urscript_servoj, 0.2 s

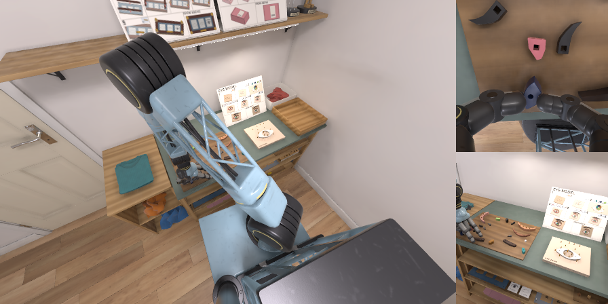R joints -38 41 -9 129 31 12 89, 481 240 28, 0 0 -100, 3 -100 0, 11, tips 0 -19 158, 30 120 161, 0 15 160, -30 120 161. Torso joints 522. Camera 9 177 904, 55 -21 -81, -36 -93 0
servoj([-0.6635, 0.7230, -0.1649, 2.2464, 0.5440, 0.2107, 1.5496])
rq_move(237)
set_thumb([0.000, -0.019, 0.158])
set_index([0.030, 0.120, 0.161])
set_middle([0.000, 0.015, 0.160])
set_ring([-0.030, 0.120, 0.161])
set_torso([0.522])

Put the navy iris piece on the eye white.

servoj([-0.6925, 0.6833, -0.2004, 2.2537, 0.5325, 0.2495, 1.5620])
rq_move(255)
set_thumb([0.000, -0.012, 0.155])
set_index([0.030, 0.112, 0.167])
set_middle([0.000, 0.004, 0.155])
set_ring([-0.030, 0.112, 0.167])
